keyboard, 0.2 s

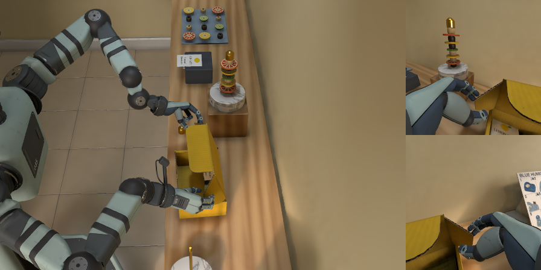R 7 1060 742, 49 61 62, 79 0 -62, 30, tips 13 18 105, 20 61 106, 5 60 106, -8 34 55. L -24 1059 1014, 59 62 -51, -66 1 -75, 30, tips 13 -18 105, 20 -60 105, 5 -60 105, -8 -34 55. Base. Camera 1219, 0 74 68, 100 0 0

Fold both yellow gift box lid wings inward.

R> d2 r1 x10 thumb 0 4 0 index 0 -5 0 middle 0 -5 0 L> d1 r2 s1 k1 x8 thumb 0 -2 0 index 0 4 0 middle 0 4 0
